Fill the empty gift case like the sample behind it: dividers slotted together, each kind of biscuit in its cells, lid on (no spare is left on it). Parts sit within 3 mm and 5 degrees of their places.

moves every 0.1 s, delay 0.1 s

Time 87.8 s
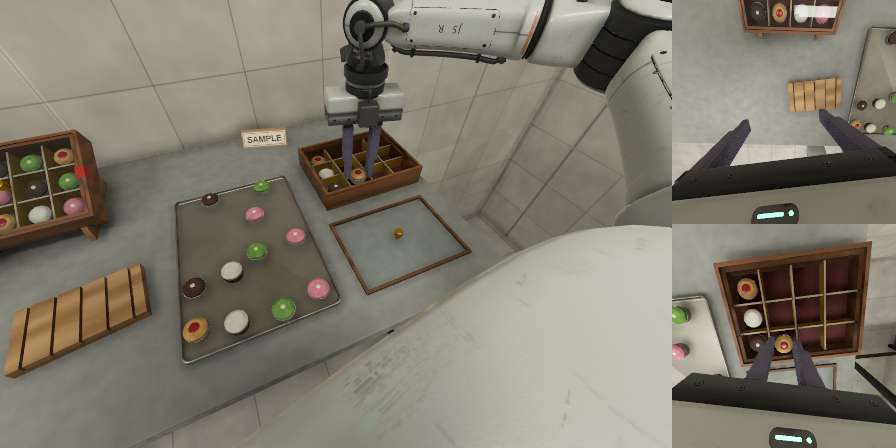C550 R511596367500600500599500515034e578525334 L382558279500600500583500555128e383504205 E467549

R500501500500500500500
hold
R500500500500500500503
R500500500500500500497
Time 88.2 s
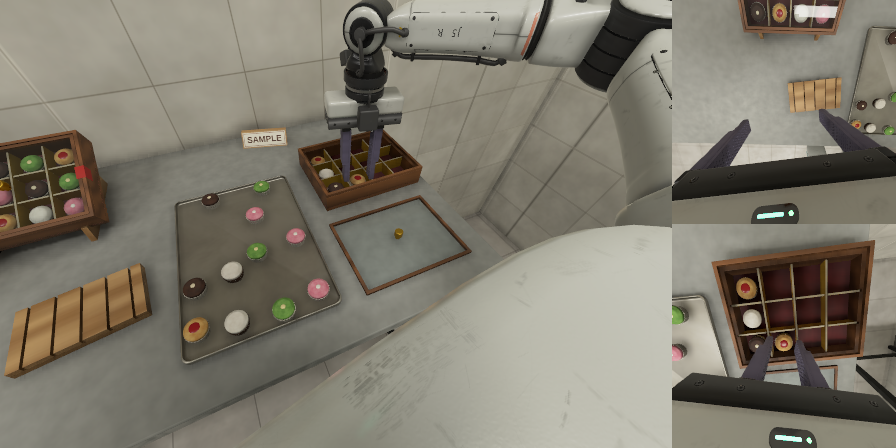C550 R511597367500600500599500516044e578525334 L382558279500600500583500555128e383504205 E467549

hold
R500500500500500500497
hold
hold
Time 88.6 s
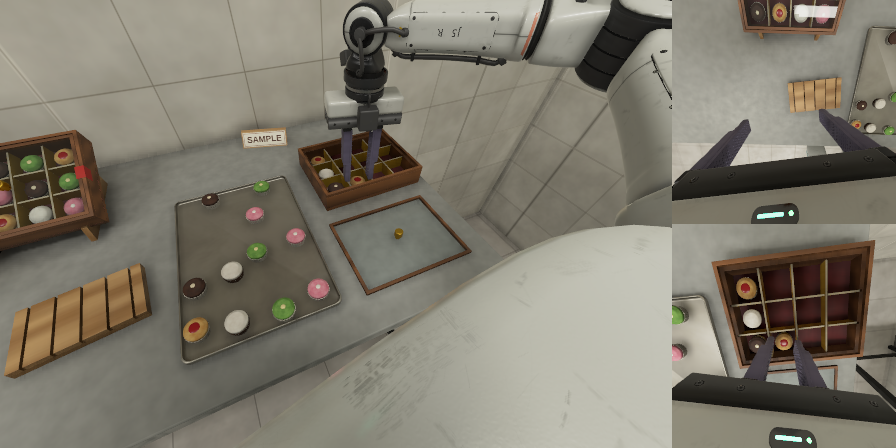C550 R511597367500600500599500516041e578525334 L382558279500600500583500555128e383504205 E467549

hold
hold
hold
R499496499
R498491497500500500505
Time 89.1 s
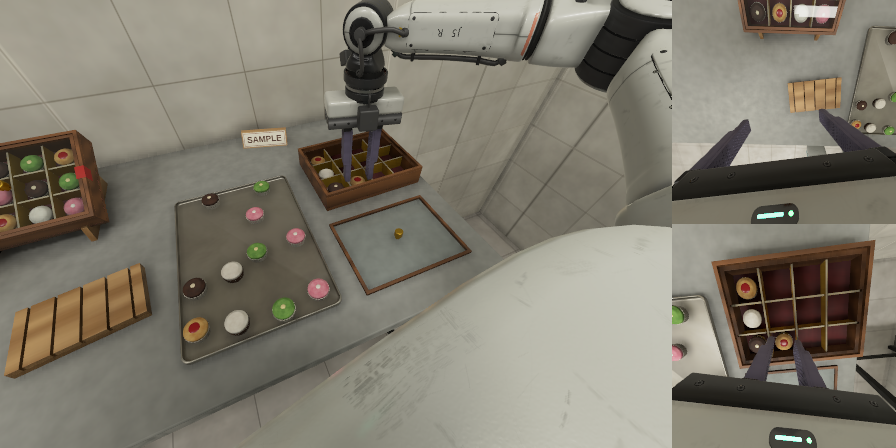C550 R511597367500600500599500516036e578525334 L382558279500600500583500555128e383504205 E467549

R491486489
R483484479
R473487467
R466492458
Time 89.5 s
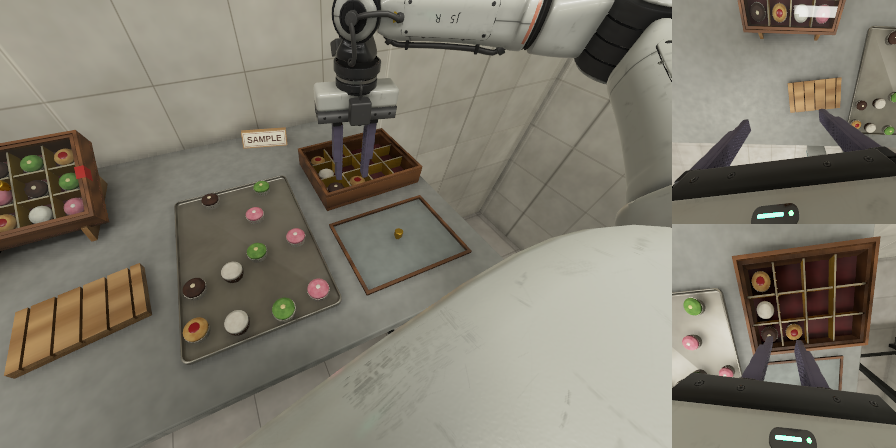C550 R505591360500600500599500516041e576523334 L382558279500600500583500555128e383504205 E467549

R463498454
R462502454e471491504
R465506457e469491503
R469508462
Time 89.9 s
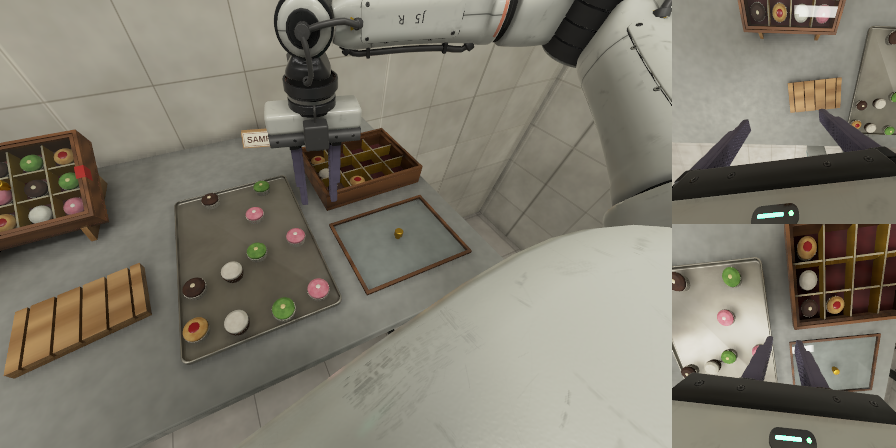C550 R489590340500600501599500516041e566519336 L382558279500600500583500555128e383504205 E467549

R478509472
R487506483
R494502493499500501500
R498501498
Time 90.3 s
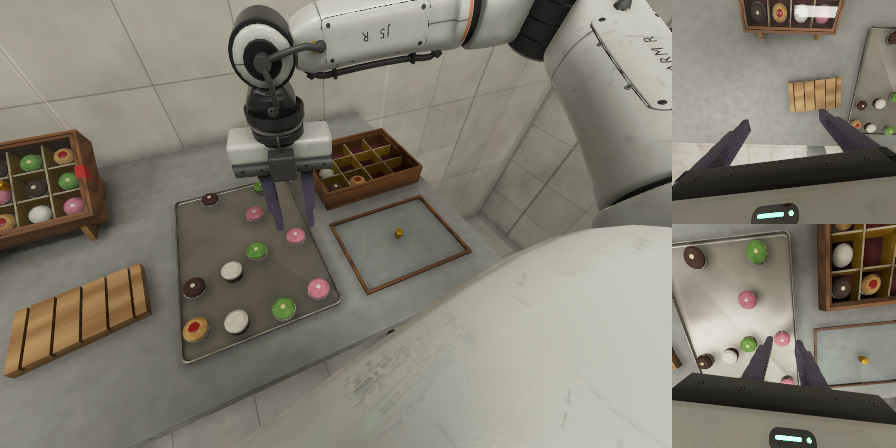C550 R481593330500600500599499516041e555517336 L382558279500600500583500555128e383504205 E467549

hold
hold
hold
R500503500
R500508500
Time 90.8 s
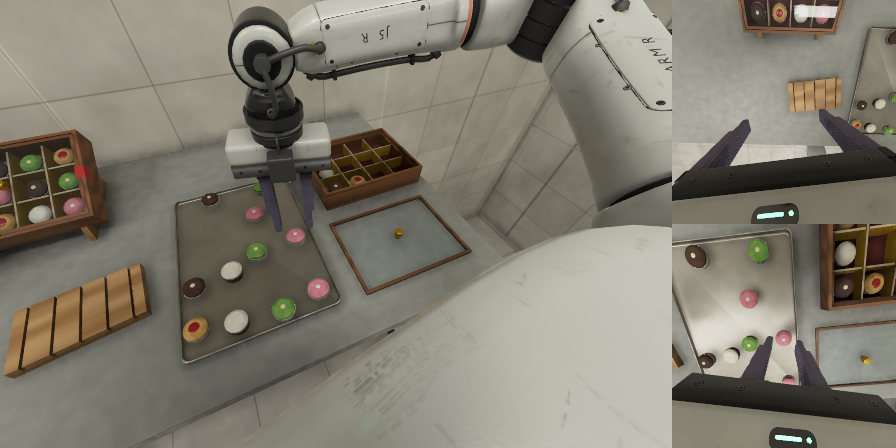C550 R481593329500600500599500516041e555518337 L382558279500600500583500555128e383504205 E467549

R500514500
R499518500500500500497
R499516500500500500496
R500511500
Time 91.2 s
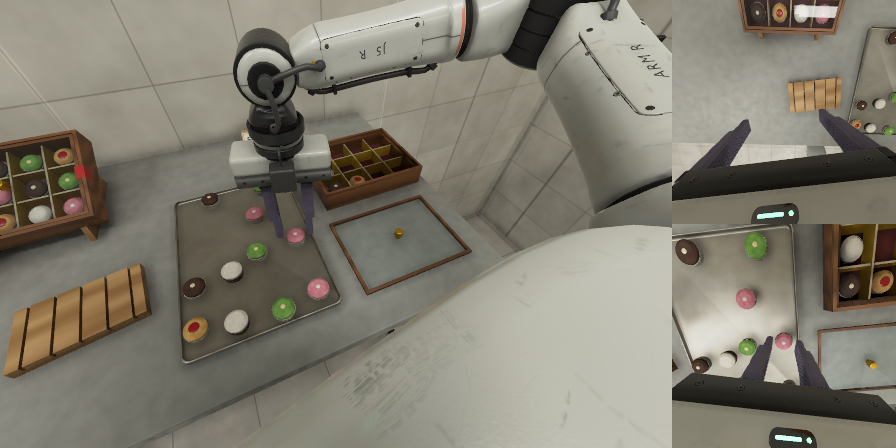C550 R480599329500600500599500516041e554520337 L382558279500600500583500555128e383504205 E467549

R500505500500500500497
hold
hold
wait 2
R500500500500500500497
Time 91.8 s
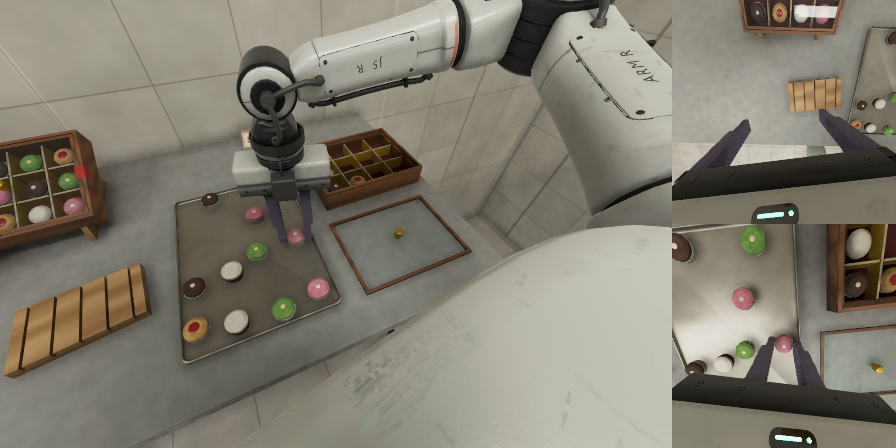C550 R480602329500600500599500516034e554521338 L382558279500600500583500555128e383504205 E467549

R500500500500500500496
R500500500500500500509
hold
R500500500500500500497
R500500500500500500496
R500500500500500500509
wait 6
R500495500
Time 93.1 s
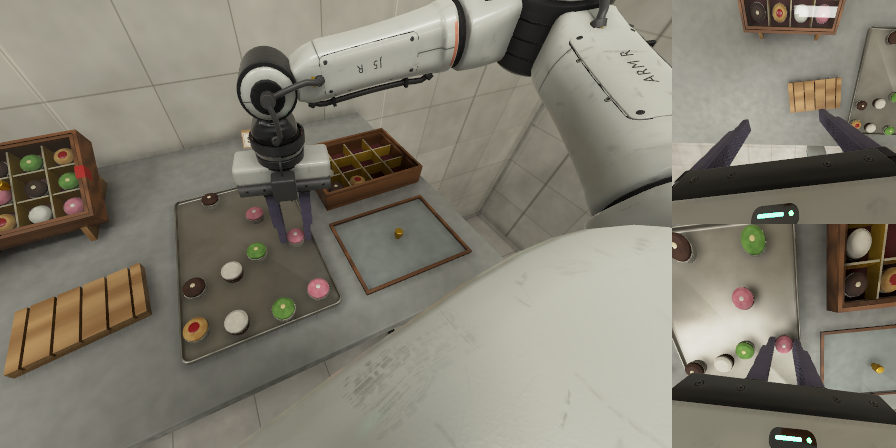C550 R480602329500600500599500516033e554521338 L382558279500600500583500555128e383504205 E467549

R501488502
R504479508
R508474516
R515474529500500500500
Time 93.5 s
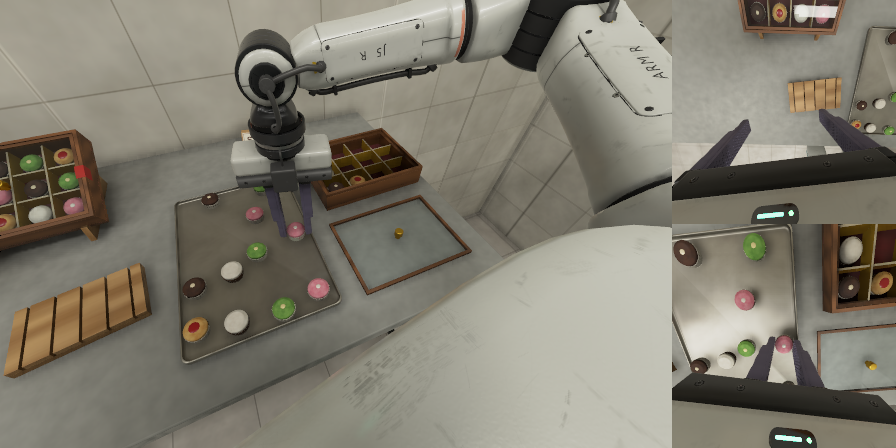C550 R481597331500600500599500516033e555520337 L382558279500600500583500555128e383504205 E467549

R521477542
R526485550e522499497
R529492555501500500500e519500497
R529499557
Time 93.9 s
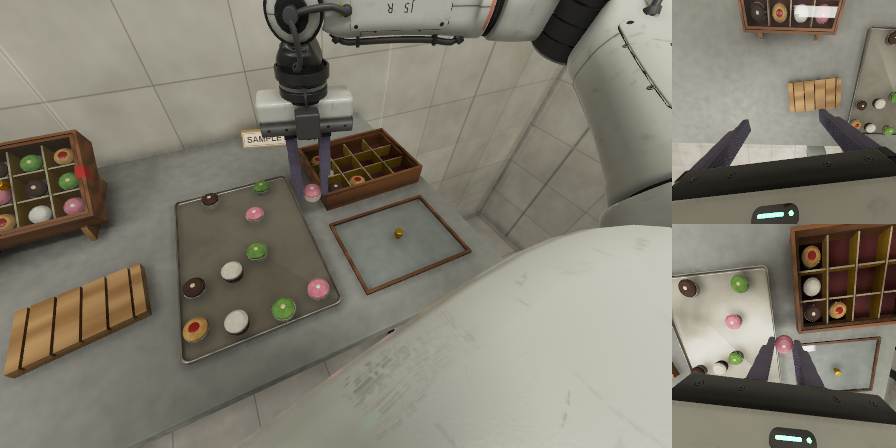C550 R490587348500600499599500516033e564518336 L382558279500600500583500555128e383504205 E467549

R528504555
R525508549
R521509540
R514509526
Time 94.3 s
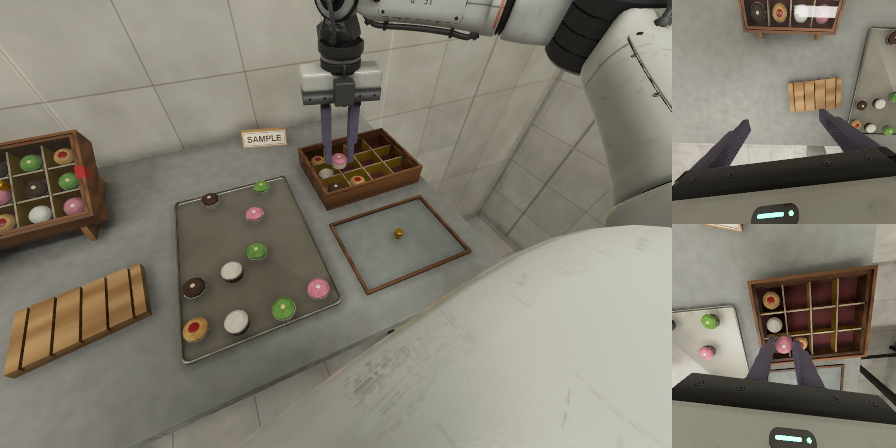C550 R502588371499600499599501516033e568521336 L382558279500600500583500555128e383504205 E467549

R506507513
R502504505
R500501501501500500500
hold
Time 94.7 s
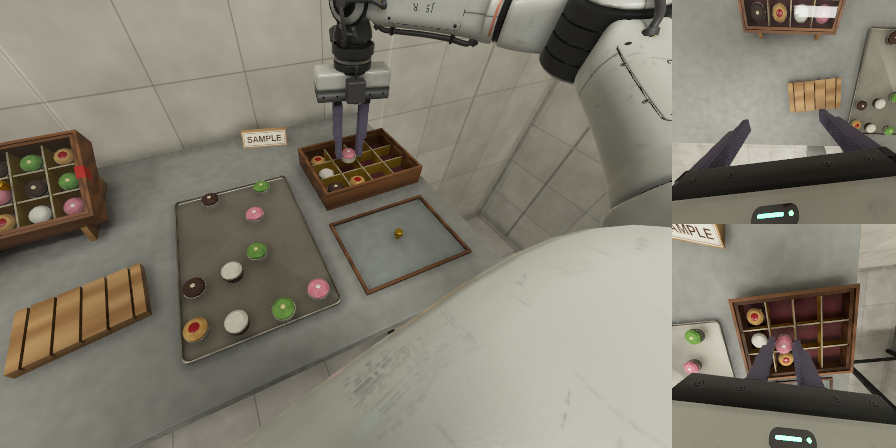C550 R506591379500600500599500516033e568523336 L382558279500600500583500555128e383504205 E467549

hold
hold
hold
R500502500
R499505500
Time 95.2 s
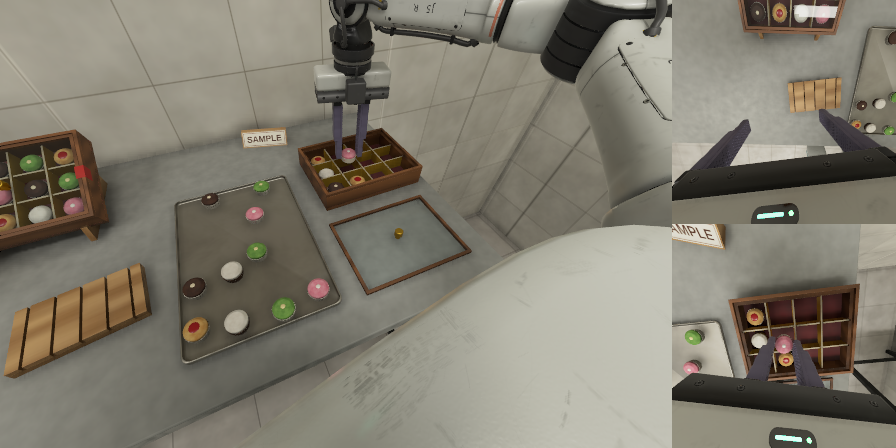C550 R506591379500600501599500516033e568523336 L382558279500600500583500555128e383504205 E467549

R499510500499500500500
R499512500
R500511500
R500508500500500500510
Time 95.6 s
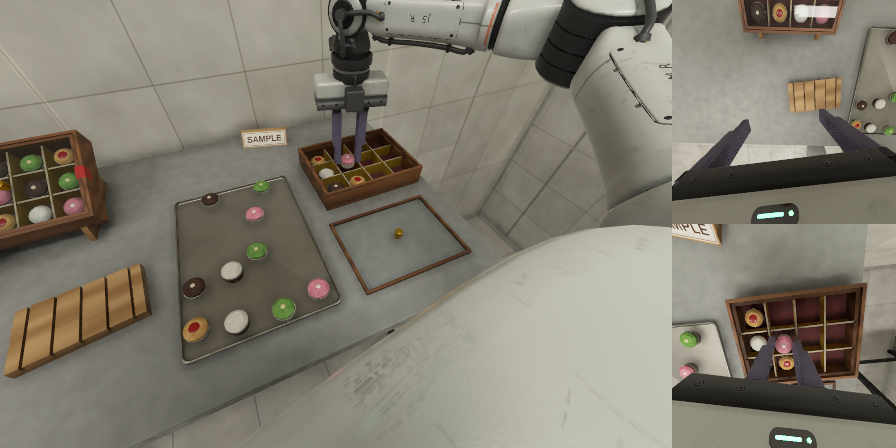C550 R505595379500600500599500516033e568525337 L382558279500600500583500555128e383504205 E467549

R500504500500500500504
hold
hold
hold
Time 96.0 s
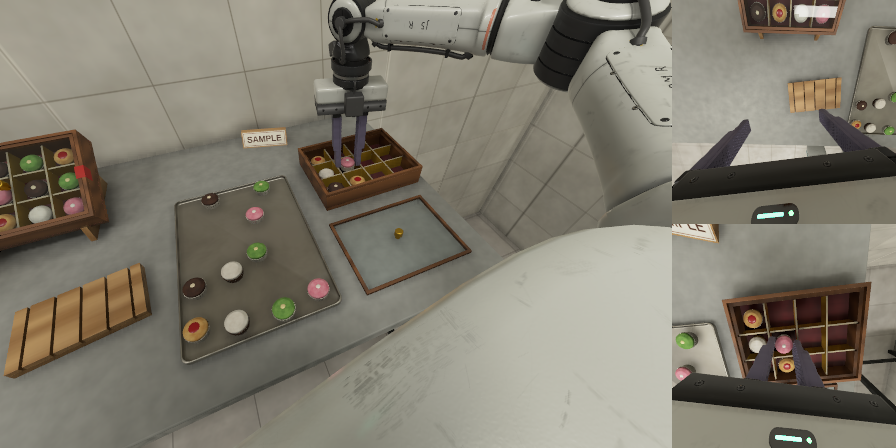C550 R505597379500600500599500516042e568526337 L382558279500600500583500555128e383504205 E467549

R500500500500500500497
hold
hold
R499495499
R496490498
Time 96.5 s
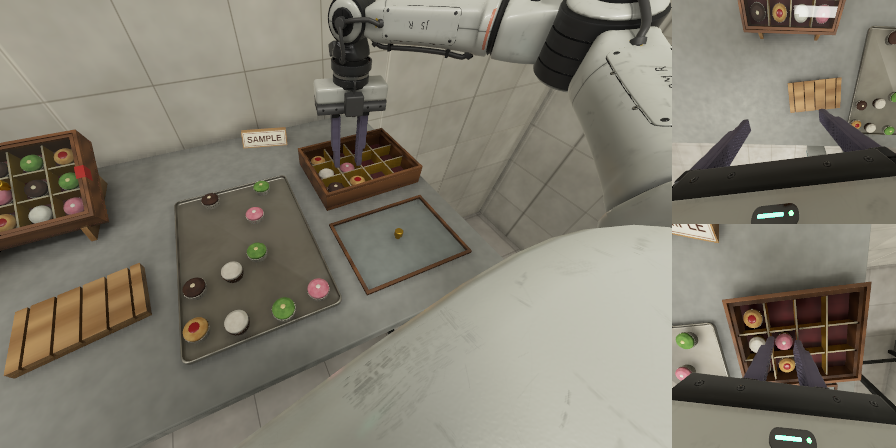C550 R505597379500600500599500516040e568526337 L382558279500600500583500555128e383504205 E467549

R486486496501500500500
R474484492
R459486487502500500500
R448490483503500500500e462489501
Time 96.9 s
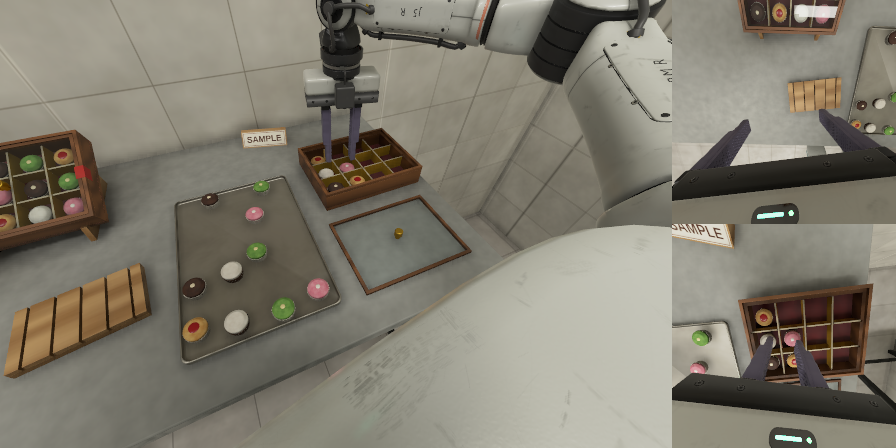C550 R499591377500600501599500516040e564523337 L382558279500600500583500555128e383504205 E467549

R442493482504500501500
R441496481504500501500
R441499481503500501500
R441502481503500501500
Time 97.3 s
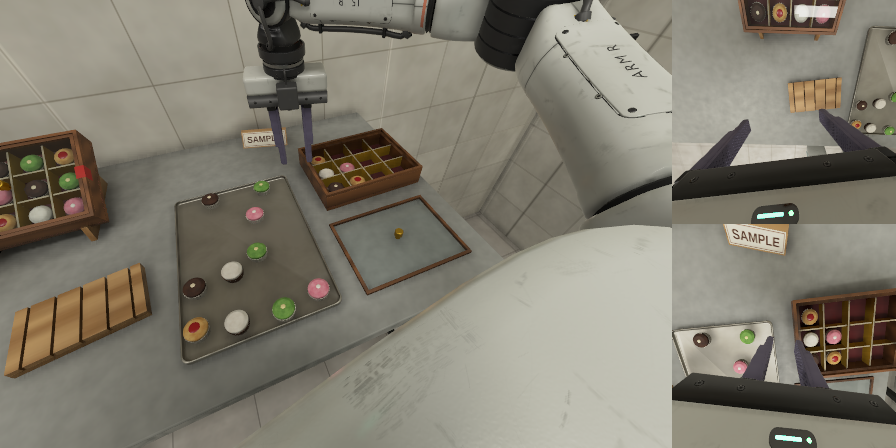C550 R475588369499600506599500516040e545520337 L382558279500600500583500555128e383504205 E467549

R441504481503500501500
R442506482504500501500
R446508483504500501500
R453509485503500501500
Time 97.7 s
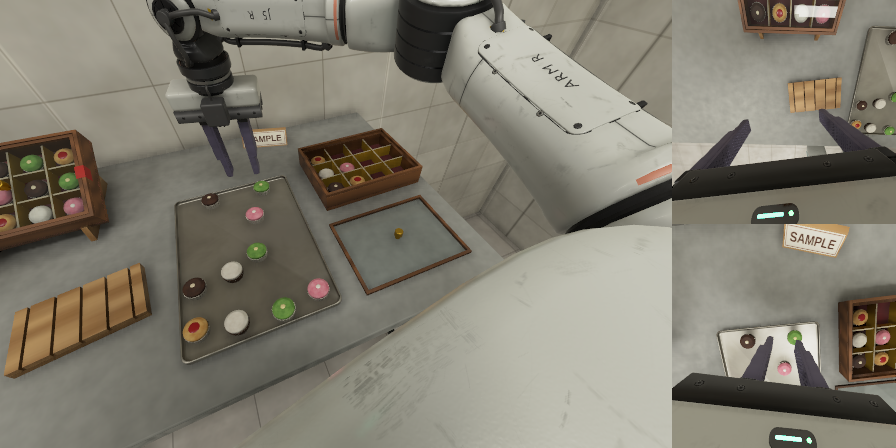C550 R449590360499599510599500516040e522521331 L382558279500600500583500555128e383504205 E467549

R466506490502500501500
R479504494
R491501498501500501500
hold
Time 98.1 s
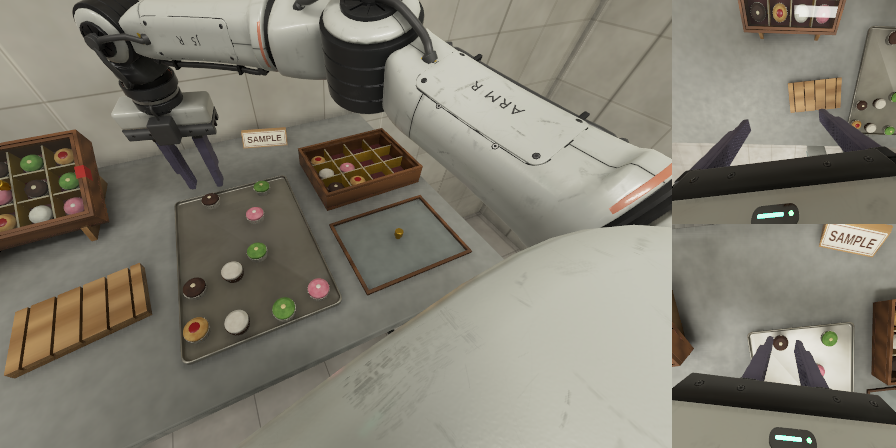C550 R434592355498599513599500516040e506525323 L382558279500600500583500555128e383504205 E467549

R500500500
hold
hold
hold
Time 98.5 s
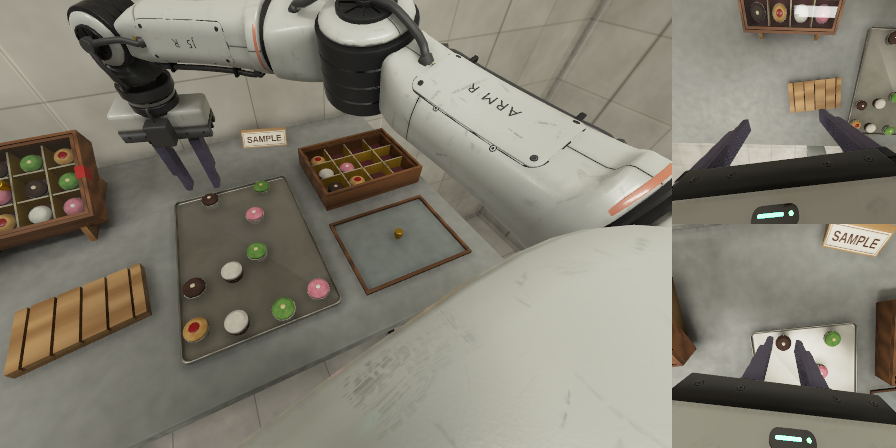C550 R433593355498599514599500516040e506525323 L382558279500600500583500555128e383504205 E467549

R500504500
R500508500
R500514500
R500518500500500500497
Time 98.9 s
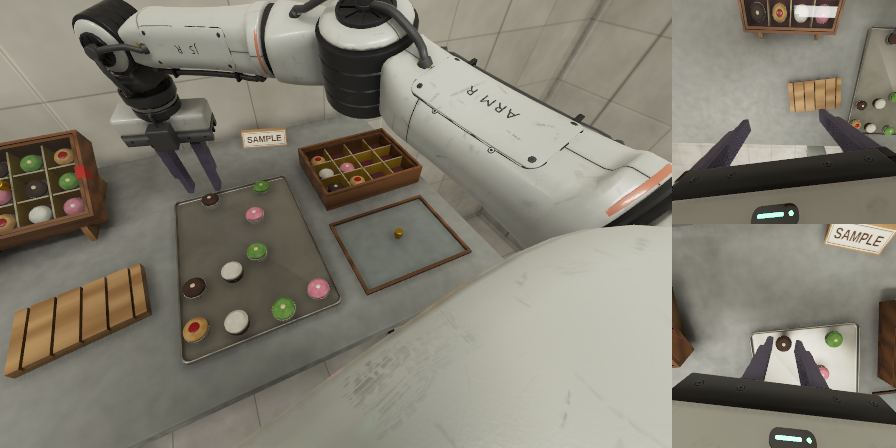C550 R433595355498599514599500516040e506526323 L382558279500600500583500555128e383504205 E467549

R500516500
R500511500
R500505500500500500497
hold
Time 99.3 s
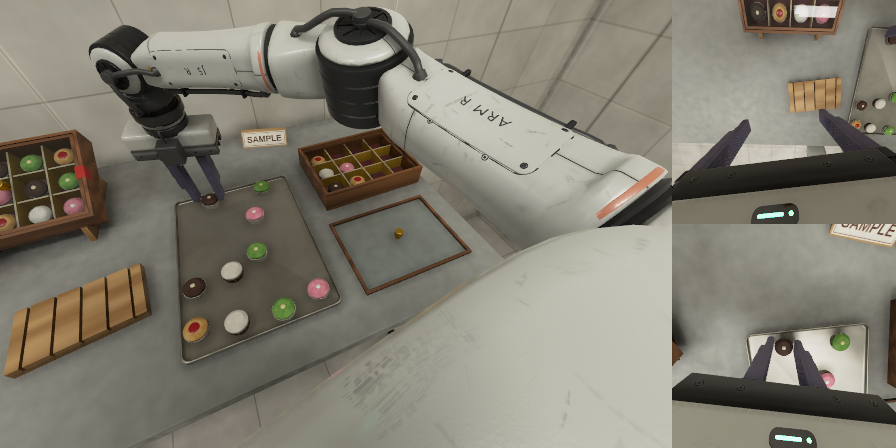C550 R433601355498599514599500516034e506529324 L382558279500600500583500555128e383504205 E467549

R500500500500500500497
hold
hold
R500500500500500500496
R500500500500500500509
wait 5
R500495500
R501489500
R506481503
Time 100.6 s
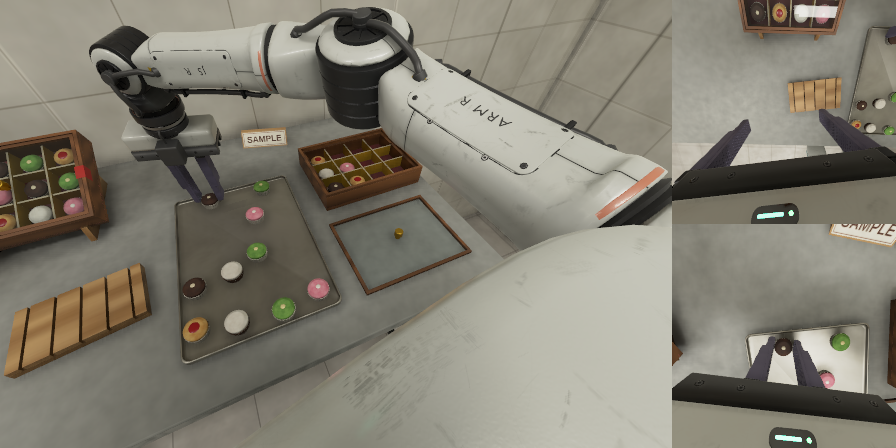C550 R433600355498599514599500516034e506529323 L382558279500600500583500555128e383504205 E467549

R514477507
R527477515
R538480521
R546484526e543484517
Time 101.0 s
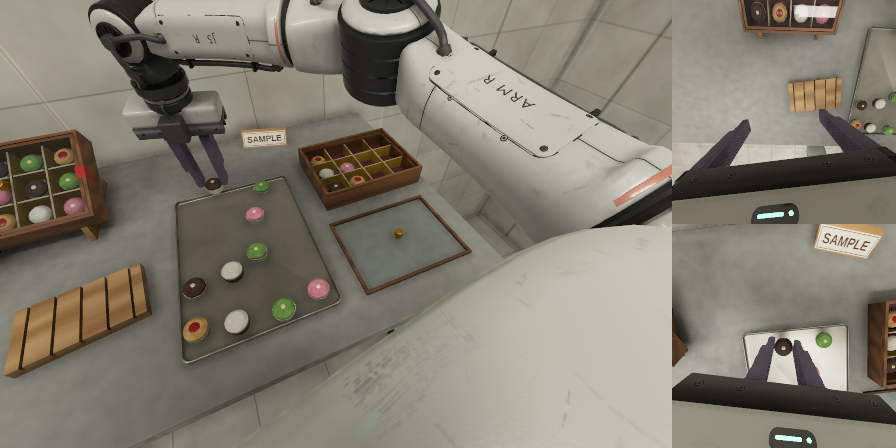C550 R439591358498599514599500516034e513523327 L382558279500600500583500555128e383504205 E467549

R550488528e545487515
R552491528e545495514
R553494528e544498511
R553496529
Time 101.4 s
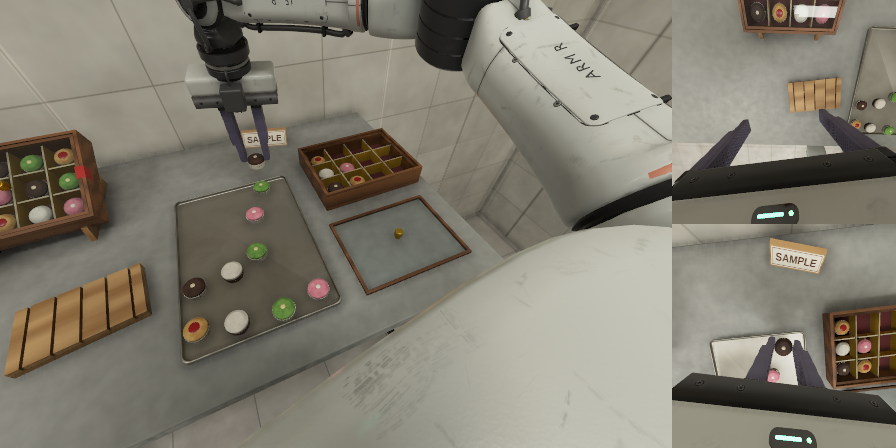C550 R461585370497599514599501516034e533518334 L382558279500600500583500555128e383504205 E467549

R553499529
R552503529
R550506528
R544509524
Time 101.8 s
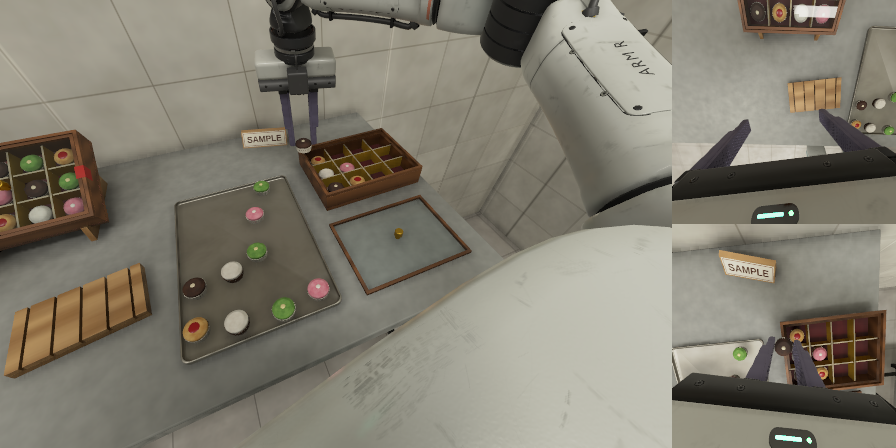C550 R484585383497599513599501516034e551519337 L382558279500600500583500555128e383504205 E467549

R535511519
R521510512
R510507506501500499500
R504503503
